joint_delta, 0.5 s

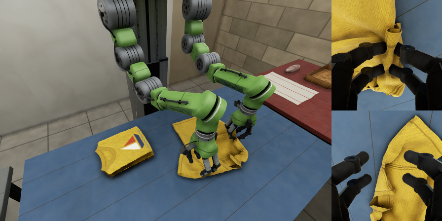R joints -9 17 27 71 127 137 -43, 597 -125 100, 14 0 -99, -99 1 -14, 46, tips 18 -31 147, 18 31 147, -18 31 147, -18 -31 146. L joints -9 4 59 41 48 -131 -63, 558 117 78, 0 0 -100, 51 86 0, 0, tips 18 11 144, 18 -6 142, -18 -8 143, -18 9 144. Torso joints 717. Base. Camera 762 -388 612, -63 40 -67, 51 86 2

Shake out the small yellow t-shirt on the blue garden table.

R500500500500500500500499t500500500i500500500m500500500 L492495472507473541498499t500476486i500529481m500533479r500467479
